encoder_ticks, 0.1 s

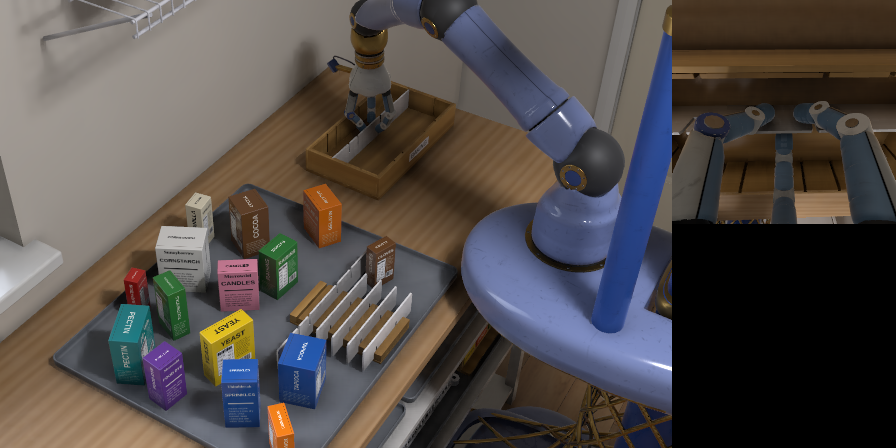R joints 7 56 -25 73 22 58 87, 582 -214 51, -5 -2 -100, -52 -85 4, 22, tips 0 -19 147, 17 10 146, -17 10 147. Torso joints 574. Base. Camera -265 1335 1273, 39 -65 -65, -85 -52 1
2128,2684,1764,2881,2296,2705,3040,22,0,-19,147,17,10,146,-17,10,147,574,0,0,2048

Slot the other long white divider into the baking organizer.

2126,2672,1760,2881,2293,2717,3041,22,0,-19,147,16,10,146,-16,10,147,574,0,0,2048
